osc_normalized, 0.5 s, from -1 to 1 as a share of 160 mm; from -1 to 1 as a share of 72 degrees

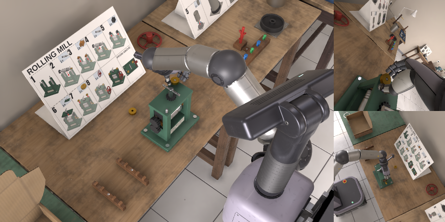R 521 -257 192, 0 0 -100, -20 -98 0, 34, tips 12 16 105, 18 63 105, 3 63 106, -10 63 102. Base. Camera -21 465 1241, 37 -46 -81, -78 -63 0

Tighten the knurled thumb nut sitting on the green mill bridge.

[-0.010, 0.007, -0.002, -0.004, 0.003, 0.825, 0.15, 0.000, 0.000, 0.000, 0.000, 0.000, 0.000, 0.000, 0.000, 0.000, 0.000, 0.000, 0.000, 0.000, 0.000, 0.000]
